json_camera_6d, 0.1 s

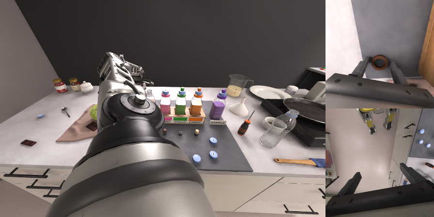R 308 109 -8, 0 80 60, -28 -58 77, 110. L -155 -53 798, 0 80 59, -32 56 -76, 60. Base. Head 74 37. Camera 463, 0 -80 -60
{"right": {"position": [0.308, 0.109, -0.008], "rotation": [-0.960, 0.168, -0.224, -0.280, -0.575, 0.769], "gripper": 0.110}, "left": {"position": [-0.155, -0.053, 0.798], "rotation": [0.948, 0.192, -0.254, -0.318, 0.562, -0.763], "gripper": 0.060}, "base": [0.000, 0.000, 0.000], "head": [1.287, 0.642]}

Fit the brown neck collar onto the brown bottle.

{"right": {"position": [0.308, 0.109, -0.008], "rotation": [-0.960, 0.168, -0.224, -0.280, -0.575, 0.769], "gripper": 0.110}, "left": {"position": [-0.155, -0.052, 0.799], "rotation": [0.948, 0.193, -0.253, -0.318, 0.563, -0.763], "gripper": 0.060}, "base": [0.000, 0.000, 0.000], "head": [1.285, 0.642]}
